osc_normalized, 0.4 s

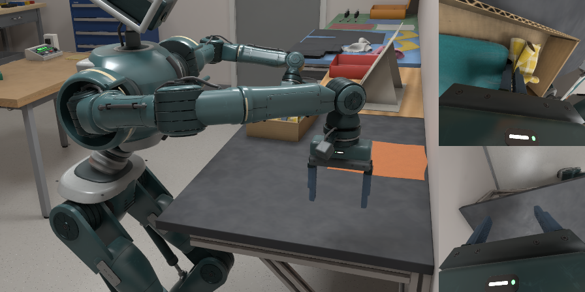R 578 -191 892, 0 0 -100, -100 -1 0, 90. L 306 475 809, -3 -54 -84, -6 -84 54, 4. Base. Camera 683 -1078 1358, -35 86 -37, 93 36 -4

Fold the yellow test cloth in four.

[0.000, 0.000, 0.000, 0.000, 0.000, 0.000, -0.63, -0.003, -0.035, 0.097, 0.000, 0.000, 0.000, 0.96, 0.000, 0.000, 0.000]
